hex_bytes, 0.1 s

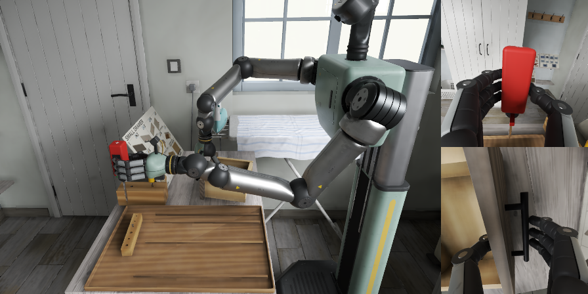R -79 661 1167, -3 100 1, -97 -3 23, 52, tips 0 -37 145, 23 33 147, 0 33 147, -23 33 147. L -317 435 830, -100 -2 9, 9 -1 100, 35, tips 0 28 145, 23 -25 146, 0 -25 146, -23 -25 146. Base. Camera 725, -1 42 91, 100 2 0

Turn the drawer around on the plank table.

800800800800800800B5D80082A80180080080080080080080080C801800800800800800800D5C800800800800800800800800800800800800800800800
